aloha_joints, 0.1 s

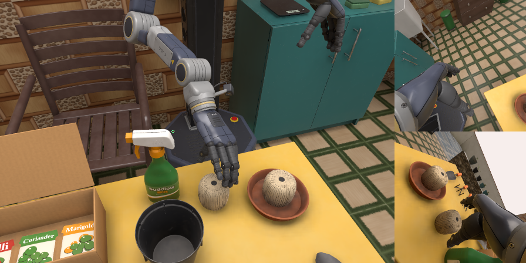R joints 26 30 -46 64 4 -34 -3, 658 -192 94, 34 -24 -91, 89 38 24, 96, tips 15 -12 123, 21 106 124, 4 106 125, -13 107 122, -28 104 102. L joints -70 73 82 99 -90 -79 71, 486 140 278, 27 -24 -93, 1 -97 25, 96, tips 15 12 123, 21 -106 124, 4 -106 125, -13 -107 122, -28 -104 102. Torso joints 606. Camera 1055 -343 614, -70 19 -68, 27 96 -1
[-1.225, 1.280, 1.427, 1.726, -1.565, -1.376, 1.244, 1.00, 0.015, 0.012, 0.123, 0.021, -0.106, 0.124, 0.004, -0.106, 0.125, -0.013, -0.107, 0.122, -0.028, -0.104, 0.102, 0.451, 0.531, -0.809, 1.125, 0.072, -0.598, -0.059, 1.00, 0.015, -0.012, 0.123, 0.021, 0.106, 0.124, 0.004, 0.106, 0.125, -0.013, 0.107, 0.122, -0.028, 0.104, 0.102, 0.606]

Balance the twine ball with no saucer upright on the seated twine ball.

[-1.225, 1.280, 1.427, 1.726, -1.565, -1.376, 1.244, 1.00, 0.015, 0.012, 0.123, 0.021, -0.106, 0.124, 0.004, -0.106, 0.125, -0.013, -0.107, 0.122, -0.028, -0.104, 0.102, 0.420, 0.558, -0.800, 0.991, 0.083, -0.493, -0.053, 1.00, 0.015, -0.012, 0.123, 0.021, 0.106, 0.124, 0.004, 0.106, 0.125, -0.013, 0.107, 0.122, -0.028, 0.104, 0.102, 0.606]
